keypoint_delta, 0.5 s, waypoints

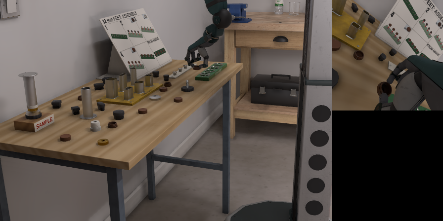R 111 440 1852, 0 100 0, -75 0 66, 15, tips 17 25 107, 18 65 108, 6 45 63. Base. Camera 504, -1 32 95, 100 4 0

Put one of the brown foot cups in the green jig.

R536516576486500508514500494t499503497i500492496m500500500
